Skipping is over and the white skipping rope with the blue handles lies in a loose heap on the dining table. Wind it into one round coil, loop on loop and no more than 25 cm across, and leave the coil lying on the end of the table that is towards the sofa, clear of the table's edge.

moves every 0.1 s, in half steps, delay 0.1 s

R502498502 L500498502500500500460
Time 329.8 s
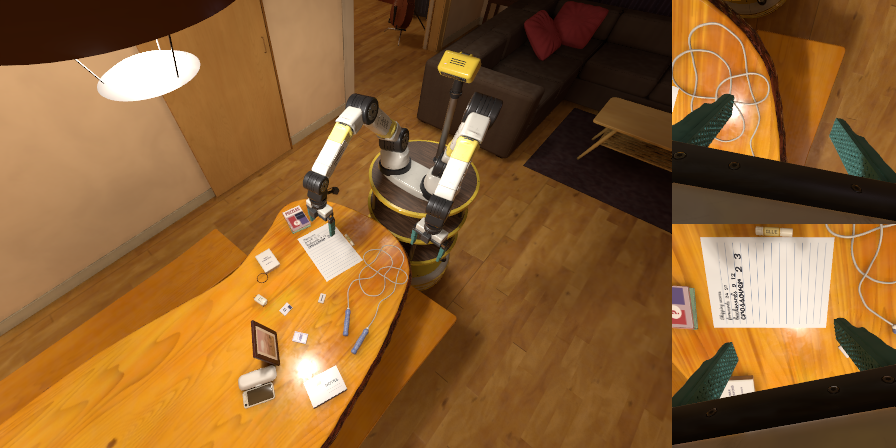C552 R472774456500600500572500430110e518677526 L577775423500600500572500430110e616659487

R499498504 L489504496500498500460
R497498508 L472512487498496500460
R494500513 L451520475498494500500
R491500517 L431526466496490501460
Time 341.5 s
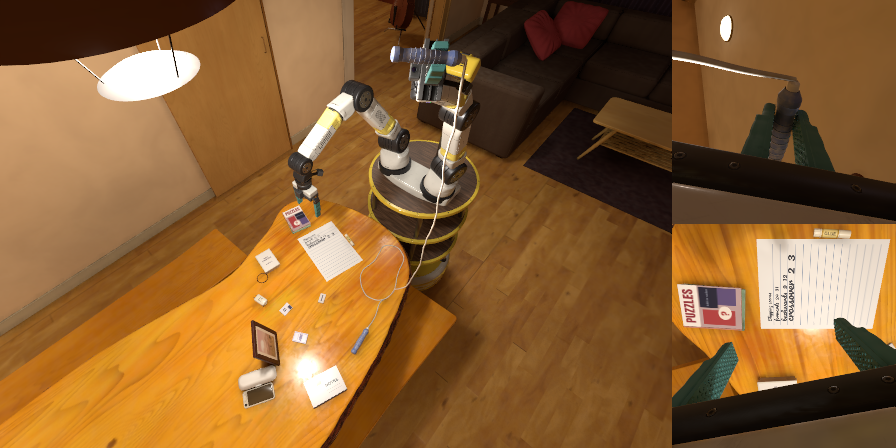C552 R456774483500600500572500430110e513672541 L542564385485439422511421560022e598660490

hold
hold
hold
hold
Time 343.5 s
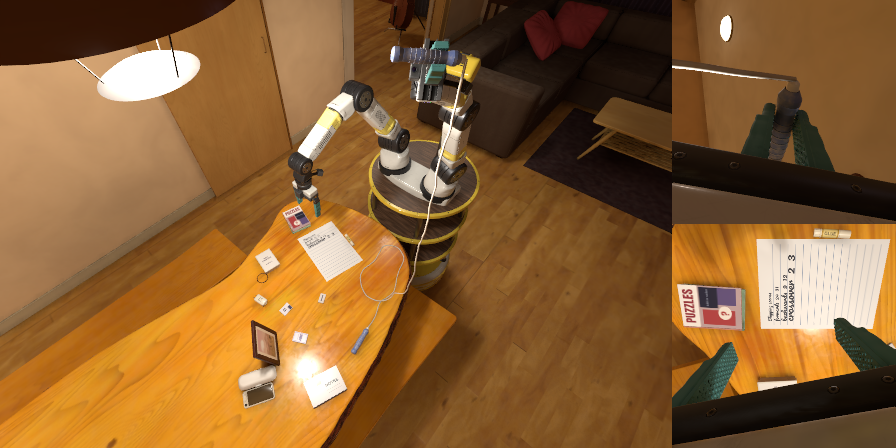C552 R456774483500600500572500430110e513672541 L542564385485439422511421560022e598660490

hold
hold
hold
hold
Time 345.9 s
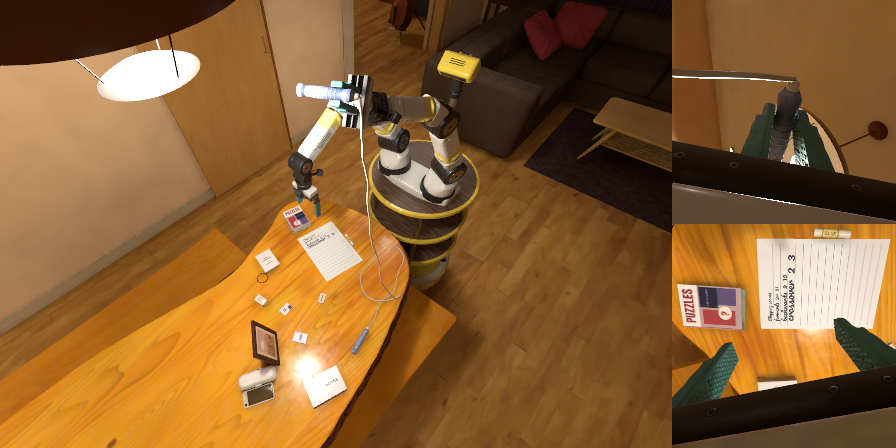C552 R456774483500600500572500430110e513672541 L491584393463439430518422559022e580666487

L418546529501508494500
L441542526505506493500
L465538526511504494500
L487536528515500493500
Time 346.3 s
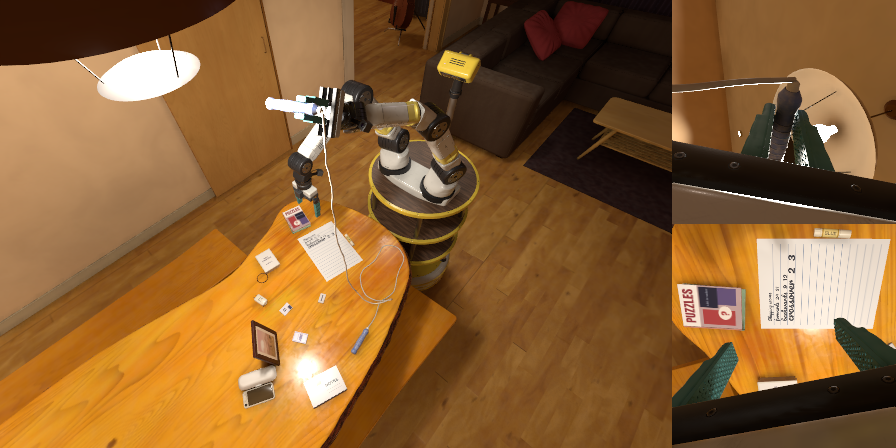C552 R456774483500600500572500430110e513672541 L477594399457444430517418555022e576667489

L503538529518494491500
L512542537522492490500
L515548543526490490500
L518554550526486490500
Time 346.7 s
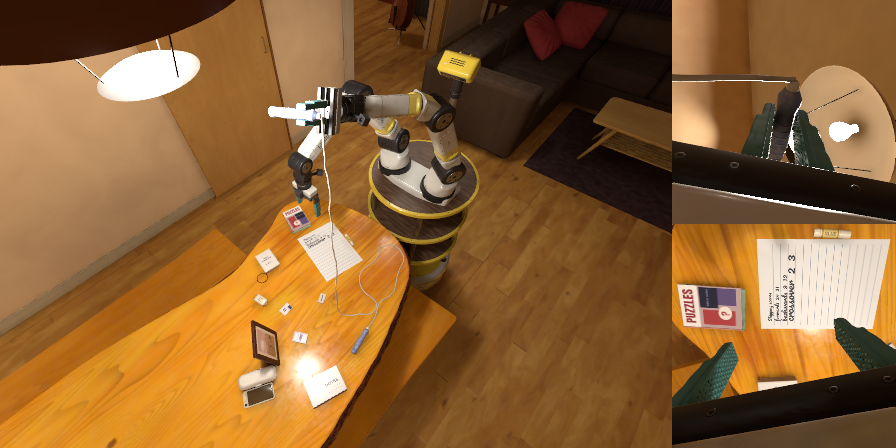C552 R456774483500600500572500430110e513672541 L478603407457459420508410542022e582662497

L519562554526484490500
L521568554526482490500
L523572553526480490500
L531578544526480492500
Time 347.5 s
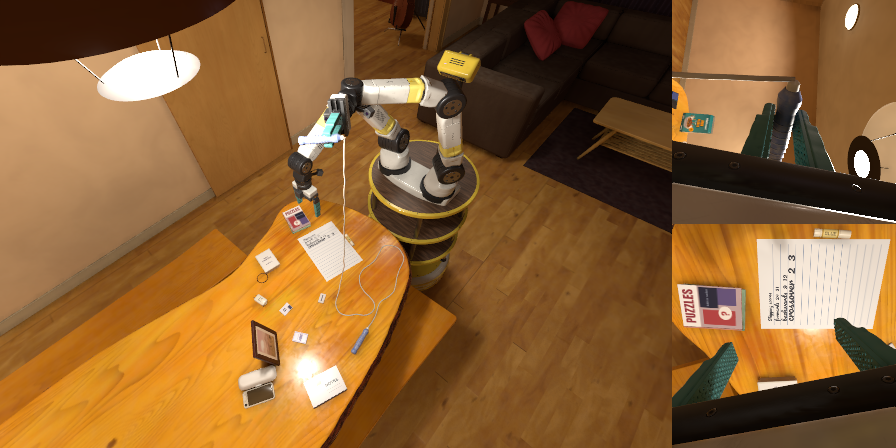C552 R456774483500600500572500430110e513672541 L490636423475494403490401508022e591658505

L579608479523490494500
L579614467523492494500
L574616458523494494500
L559612449524498492500
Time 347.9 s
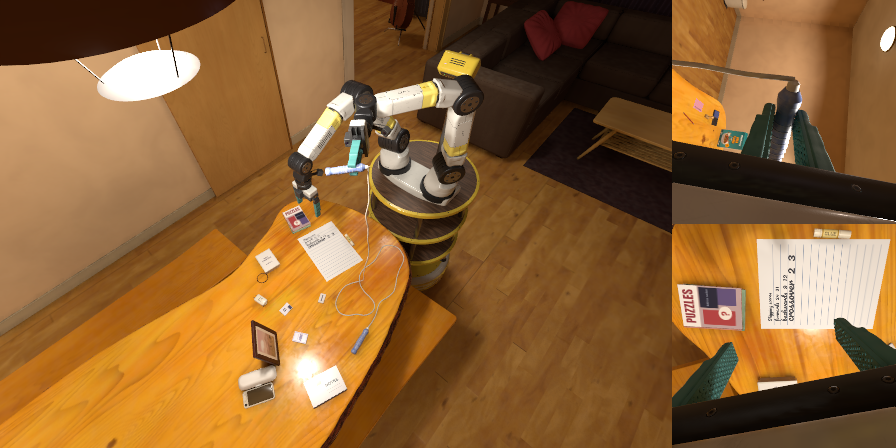C552 R456774483500600500572500430110e513672541 L509664417482513403485402489022e607655505

L543608440524500492500
L523602437523502494500
L503596436523504494500
L483588436523506494500
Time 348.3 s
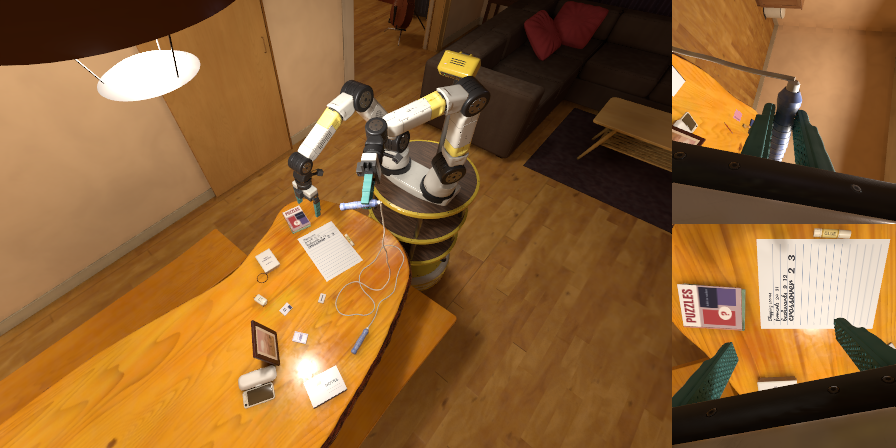C552 R456774483500600500572500430110e513672541 L514688402482531407479406472022e607655502

L465584441523508494500
L448578448521510496500
L432576456521512496500
L419576464521512494500
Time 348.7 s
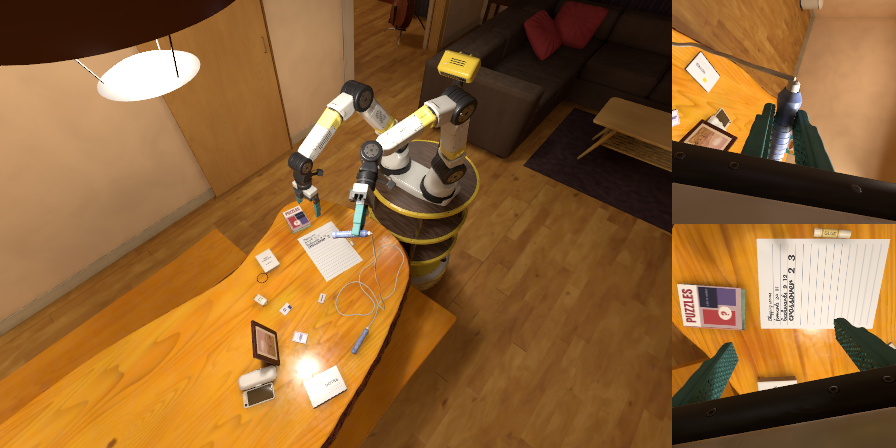C552 R456774483500600500572500430110e513672541 L503707390478548415473413458022e593660494

L407576472521512494500
L402578481519514495500
L400578491519516495500
L402578501519516495500
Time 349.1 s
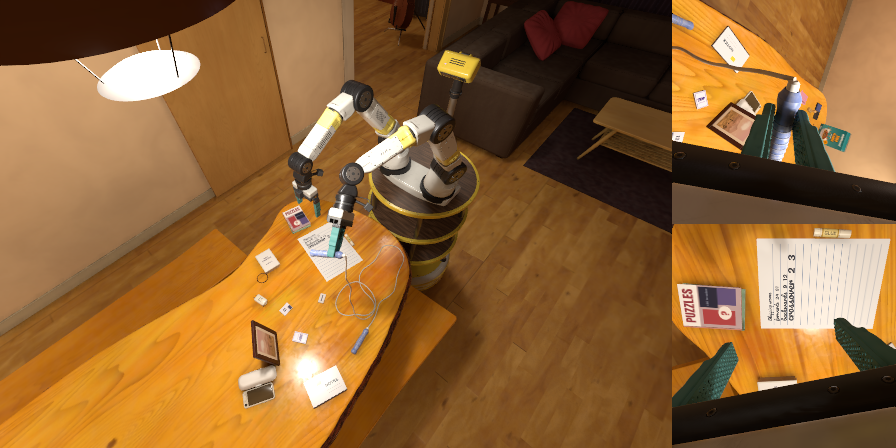C552 R456774483500600500572500430110e513672541 L481724385473562427464423448022e575671481

L407580512519516495500
L418580530519516495500
L433578545519516495500
L453576561517516493500
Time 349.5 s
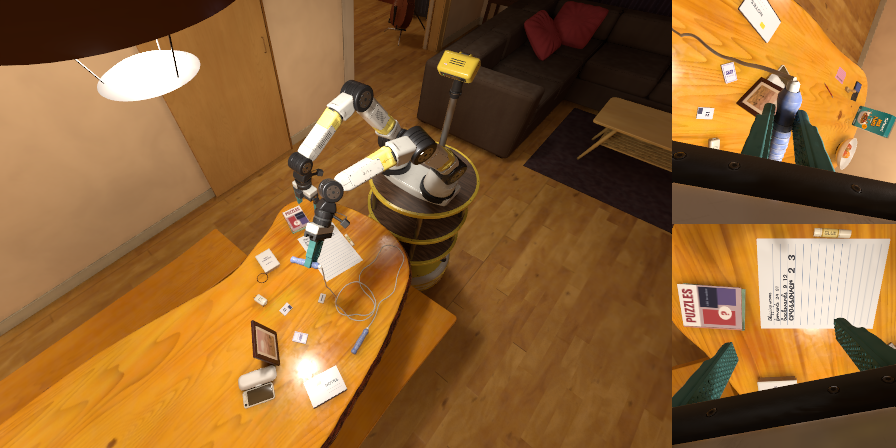C552 R456774483500600500572500430110e514672541 L463743390468574440454433441022e562684473

L473576574517516493500
L498576585519516493500
L519574591520516491500
L541574590520516491500
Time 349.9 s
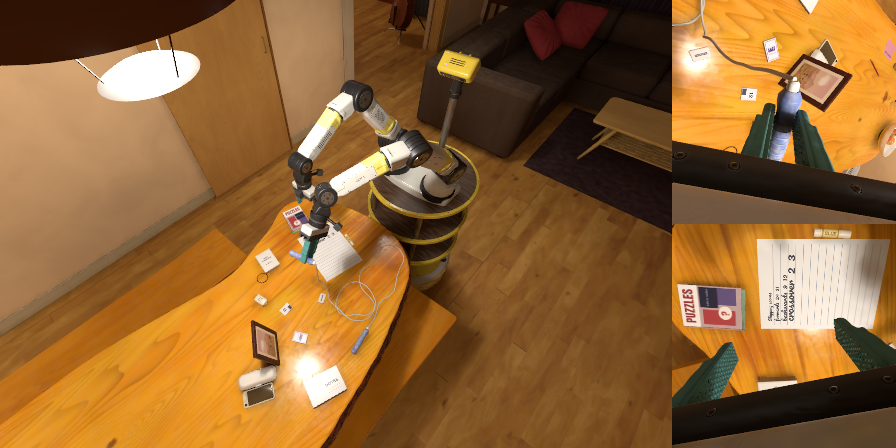C552 R456774483500600500572500430110e514672541 L461760408467583455443444439022e563683473

L558574589518514491500
L574572578518514489500e543480485
L586570566518516489500
L595568549520516489500
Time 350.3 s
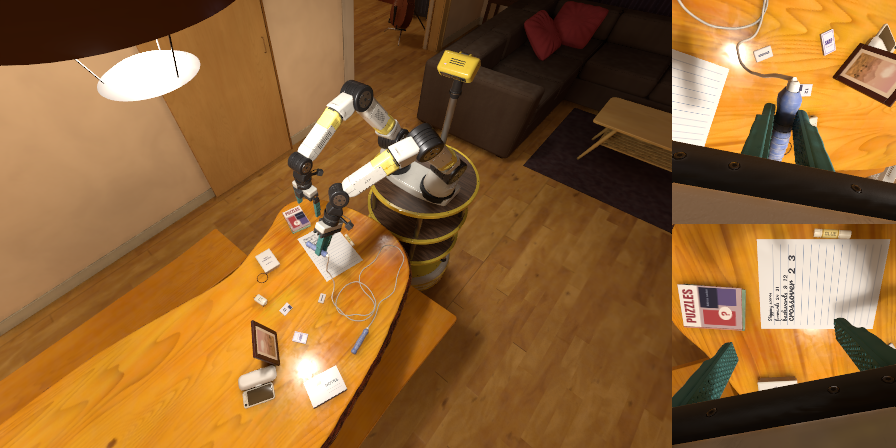C552 R456774483500600500572500430110e513672541 L476777425469590470433457440022e573677472

L601568536520514489500
L603568514518516487500
L602566495517516487500
L597568476516514489500
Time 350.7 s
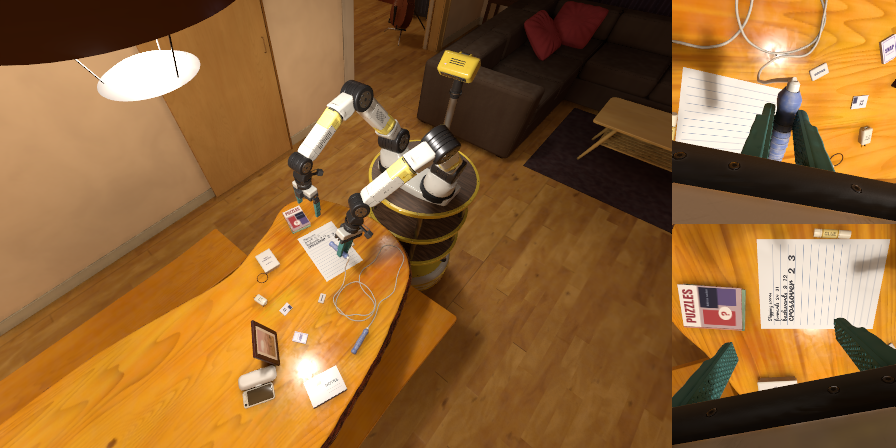C552 R456774483500600500572500430110e513672541 L498792429475596486422471444022e584677464

L592568461516514489500
L582570445516514489500
L570570433516514489500
L553570428516512491500
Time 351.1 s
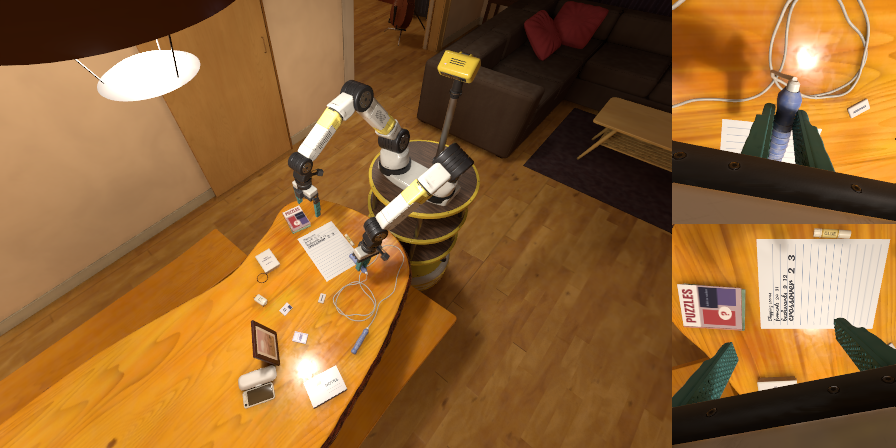C552 R456774483500600500572500430110e513672541 L516808418483598501415485450022e592688449

L537570429514512492500
L521568437510512492500
L508564444508510491500
L495556457507508493500
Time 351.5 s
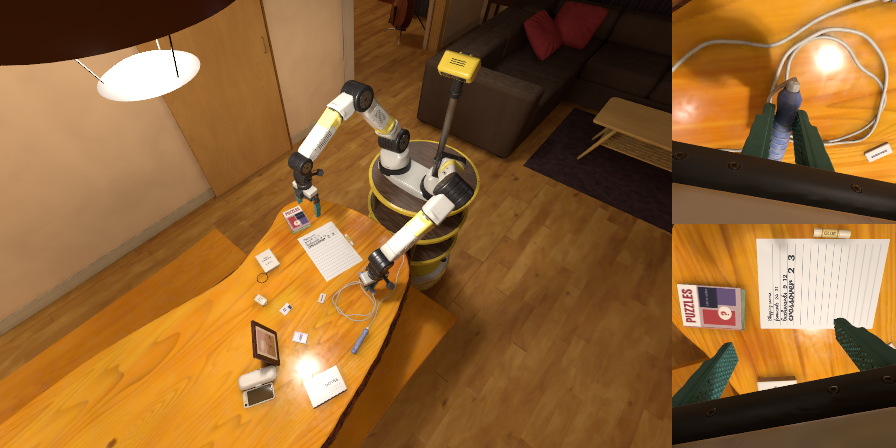C552 R456774483500600500572500430110e513672541 L521822405489599511410494456022e592703438

L487550469505506495500
L485544481503504496500
L484538489502502498500
L485530495
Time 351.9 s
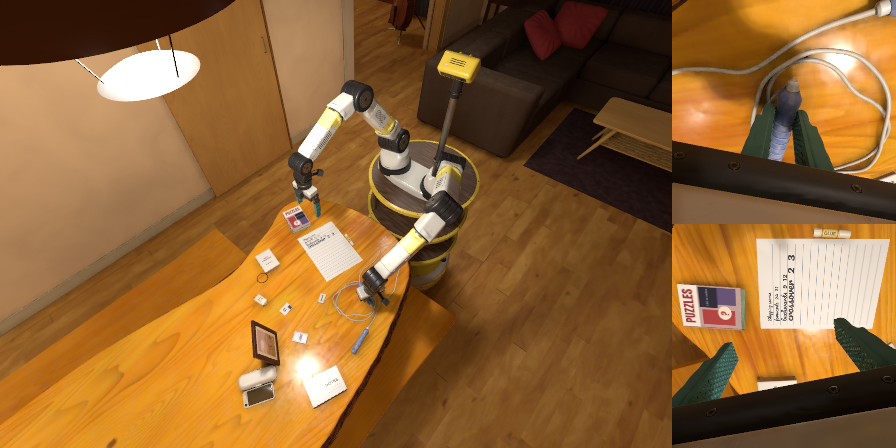C552 R456774483500600500572500430110e514672541 L518834398493598516408500460022e584721432

R502498502 L486522502
L489510502
hold
hold
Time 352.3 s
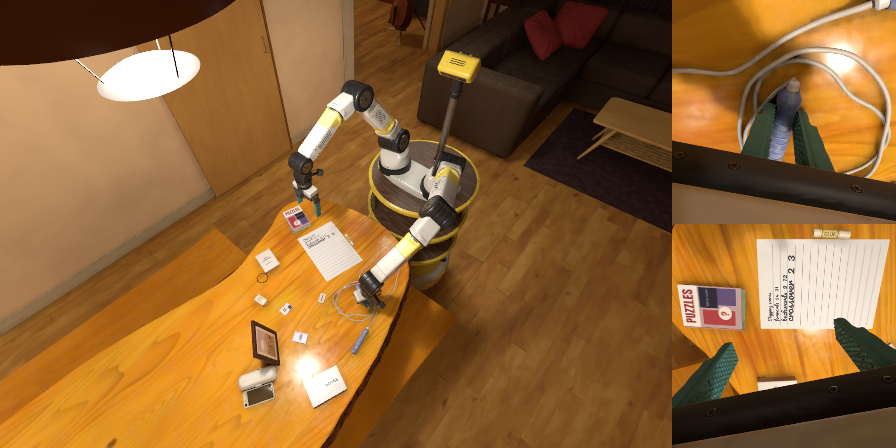C552 R456774483500600500572500430110e514672541 L516837398494599516408501460022e582724432

L500502502500500502518
hold
hold
hold
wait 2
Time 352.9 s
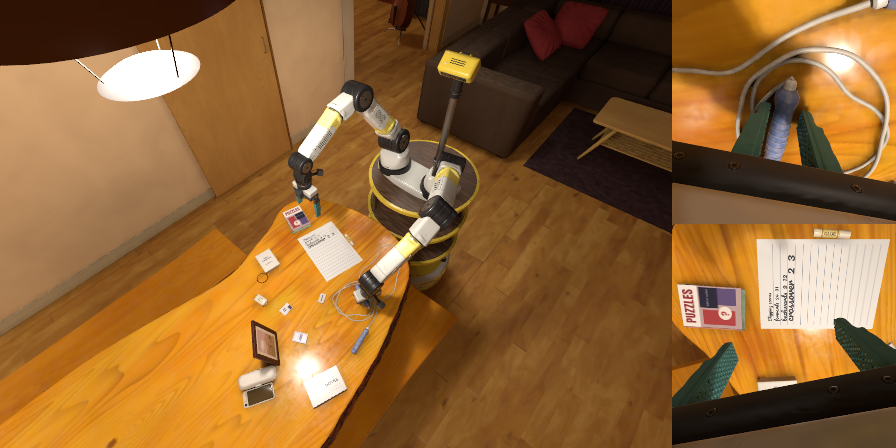C552 R456774483500600500572500430110e513672541 L515837397493598516408500460040e582725432

hold
hold
L504480503500500500510
L504454503500498500500
L502430500498484500500
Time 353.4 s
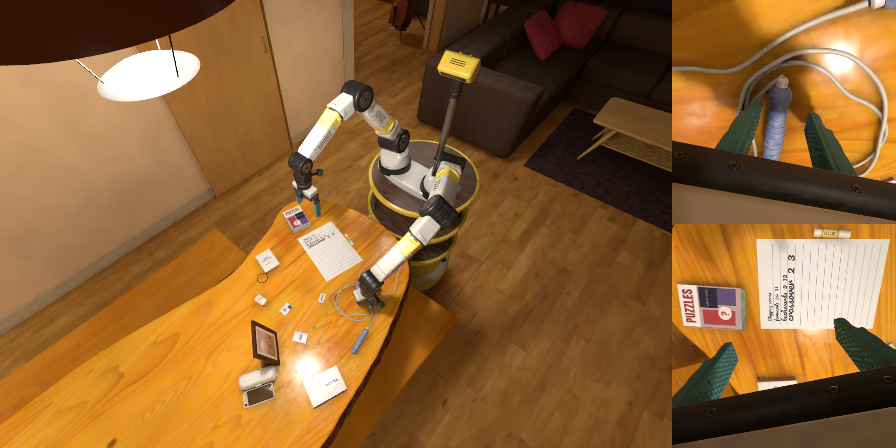C552 R456774483500600500572500430110e513672541 L515834398493599516408500460050e582723432

L502420498496468497500
L500422490495452495500
L497436481495442495500
L497452471494436497500
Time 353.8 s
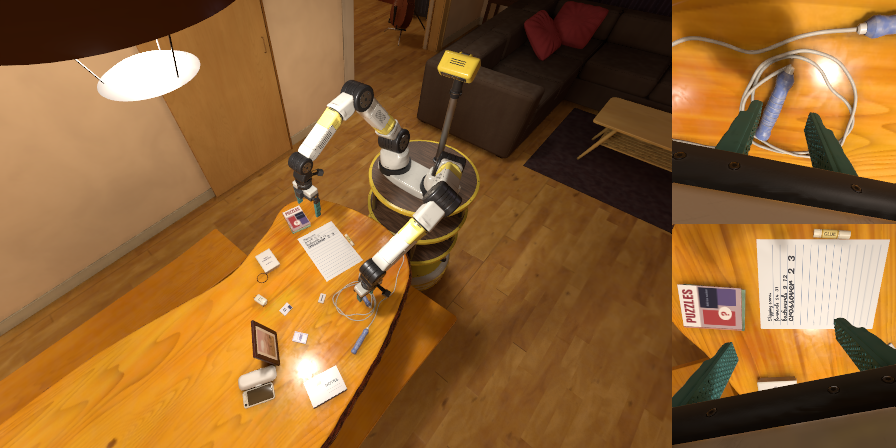C552 R456774483500600500572500430110e514672541 L515816395492599509428500431050e583709438

L497464461494434497500
L496474455496436499500
L496482453496436501500
L498490453496434501500
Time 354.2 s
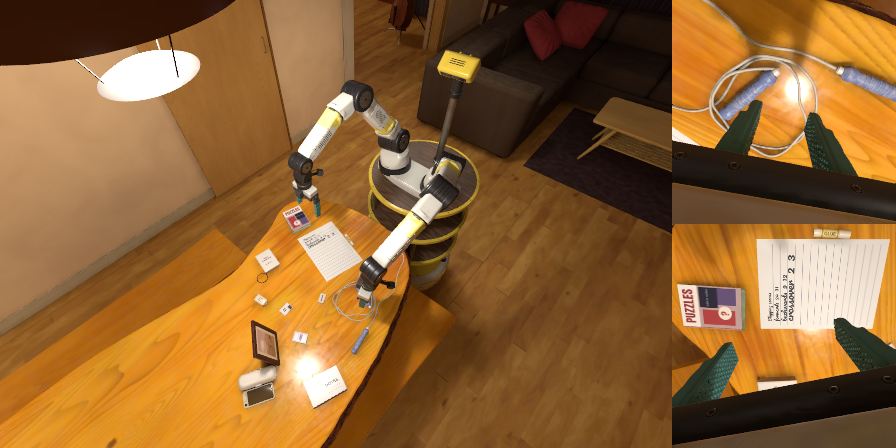C552 R456774483500600500572500430110e514672541 L514810385490599501470498405050e580707440

L496494453493434503500
L496498453495436505500
L498500453495436505500
L496500451495436507500
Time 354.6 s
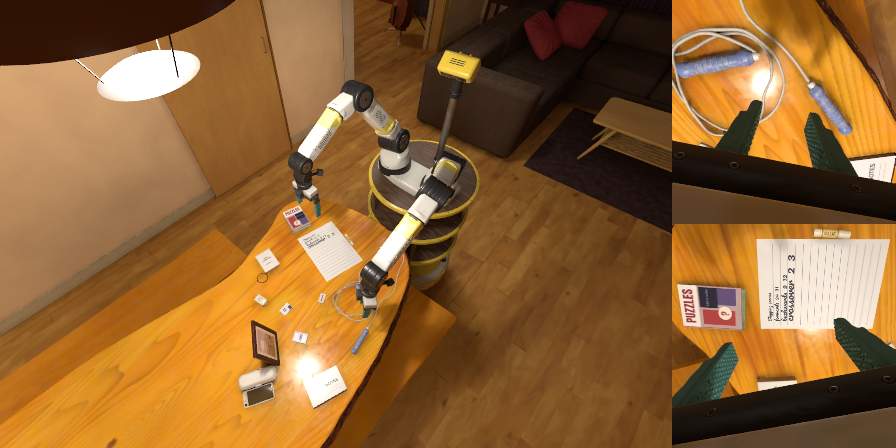C552 R456774483500600500572500430110e514672541 L513810374489599492521495402050e576709441

L494500450496436510500
L497508447496436511500
L497516447496436511500
L497530459496442511500
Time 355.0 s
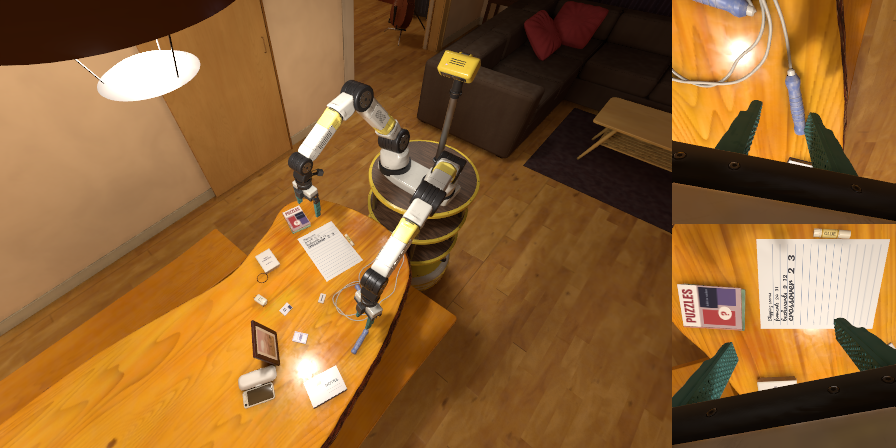C552 R456774483500600500572500430110e514672541 L512812362487598484565496424050e571716440

L497540471496450511500
L500542486498466510500
L500538498499482506500
L502520500
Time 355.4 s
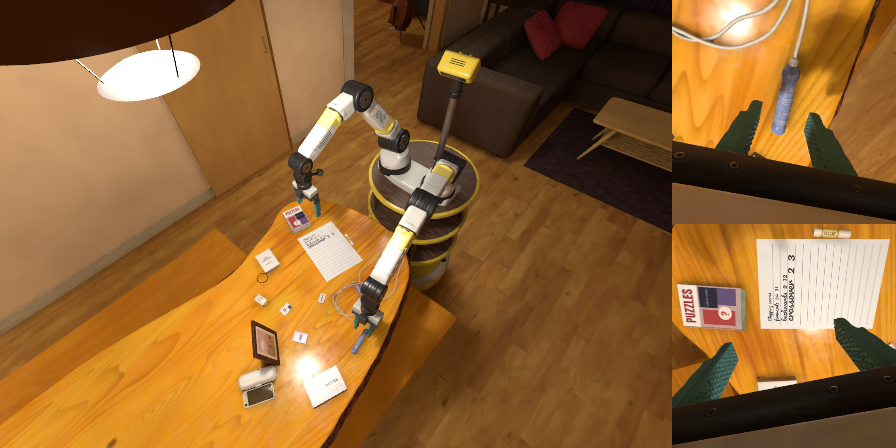C552 R456774483500600500572500430110e514672541 L512821357486597479584500445050e569721439

L501506504
hold
hold
hold
hold
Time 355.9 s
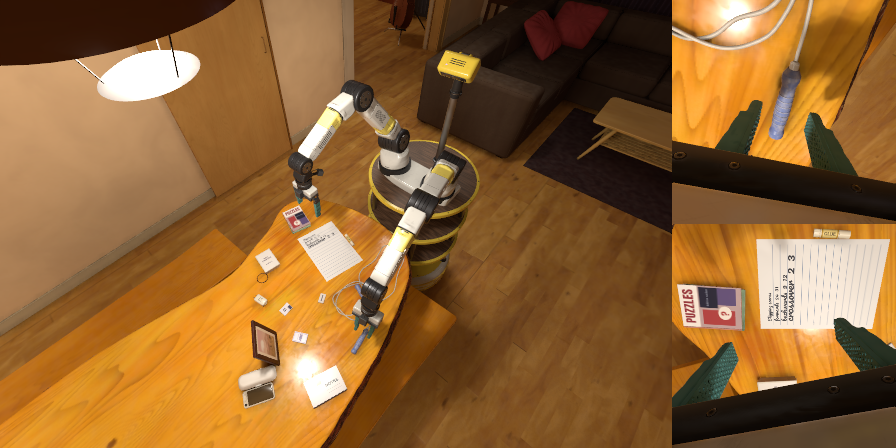C552 R456774483500600500572500430110e514672541 L512822358486597478584500445050e568721439

L500496502
hold
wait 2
L502516500
L500536498
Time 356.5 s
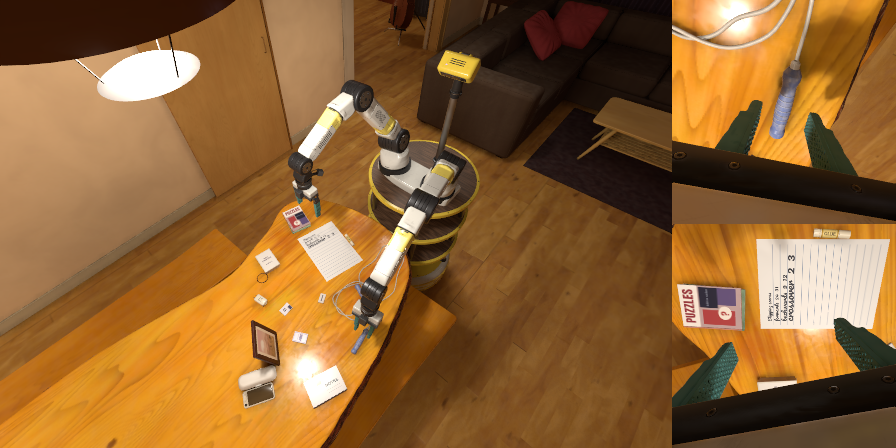C552 R456774483500600500572500430110e514672541 L511824357486597478584500445050e568723439

L500548498500502500500
L500548500
L502544502
L502534502
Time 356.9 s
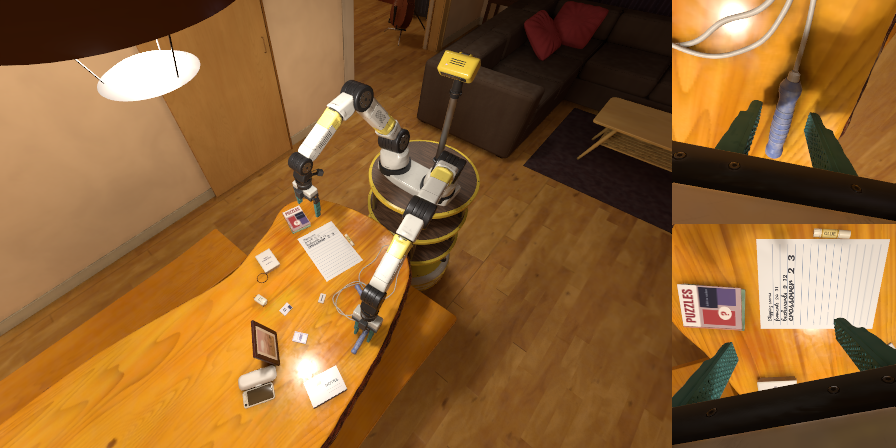C552 R456774483500600500572500430110e514672541 L511834357486597479583500445050e567730437

L502518502
hold
hold
L502498502500500500460
L502498502500500500460
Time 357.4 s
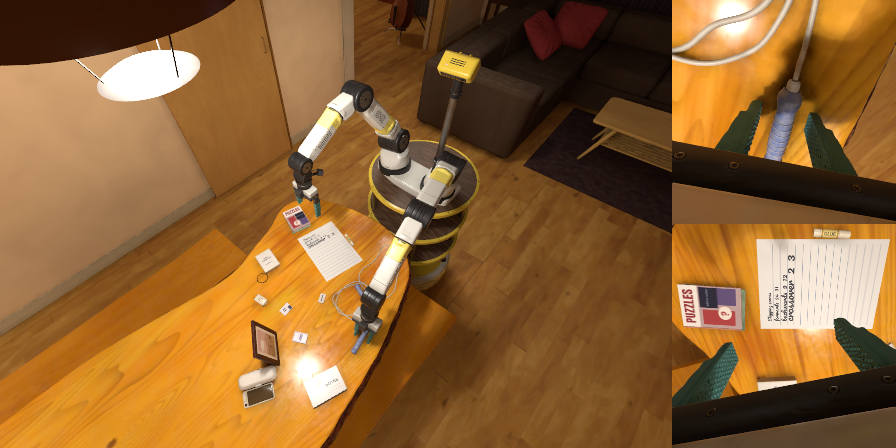C552 R456774483500600500572500430110e514672541 L511837357486597479583500445050e567732437

L502498502500500500460
hold
hold
L502498502498500500469
hold
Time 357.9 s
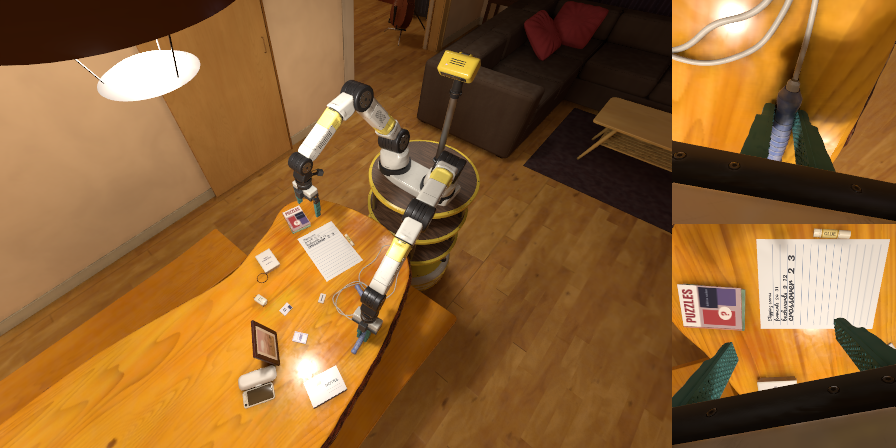C552 R456774483500600500572500430110e514672541 L511837357486597479583500445022e567732437

hold
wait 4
L502476502500502500500
L503452507502504498500
L505426517503506496500
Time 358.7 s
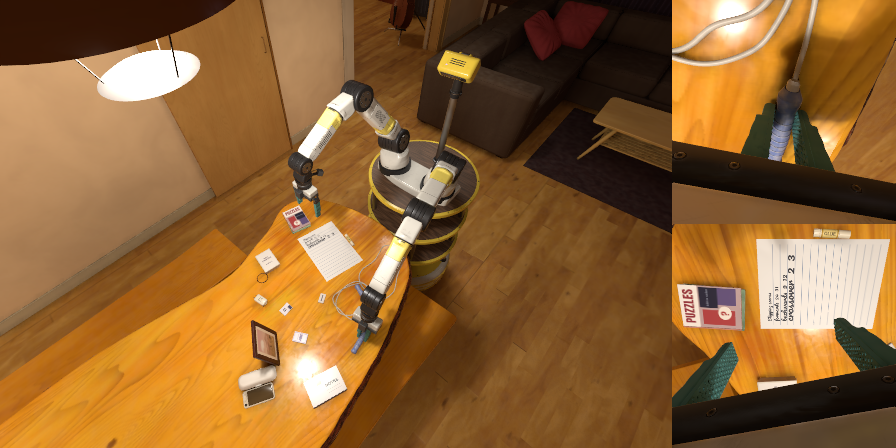C552 R456774483500600500572500430110e514672541 L511835357486597478583500444022e567730437

L511412528503506494500
L521402544503508492500
L528402560506512491500
L534406571506514491500
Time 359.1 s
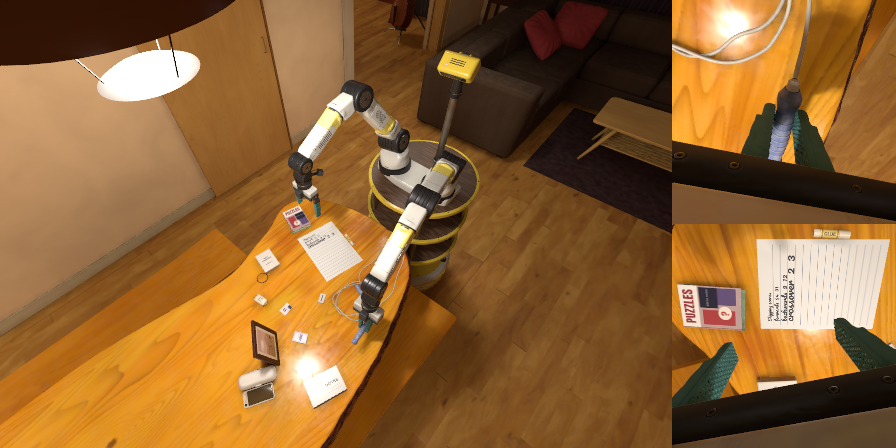C552 R456774483500600500572500430110e514672541 L514814364489598481579497439022e571709444

L537414579506516491500
L538420586506516491500
L539424592506516489500
L541426594504518489500e540426551
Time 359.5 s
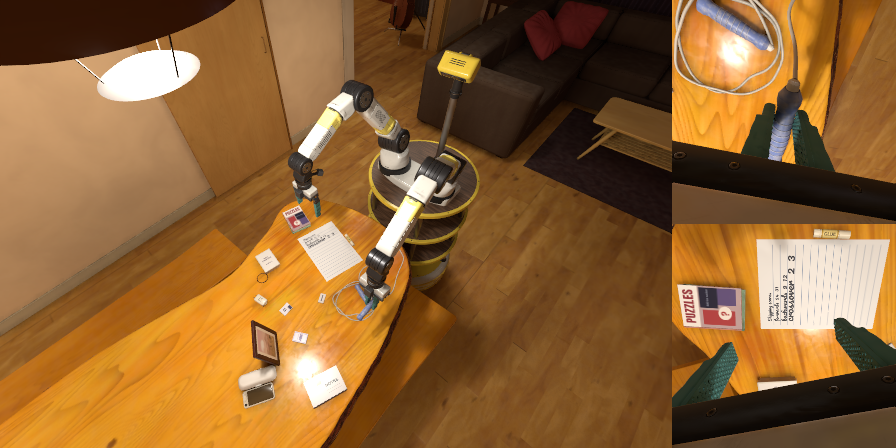C552 R456774483500600500572500430110e514672541 L522796382493599485571495430022e579687455

L539426594504518490500e543430554
L537426594503518492500
L534426595501518494500
L533420593501518496500
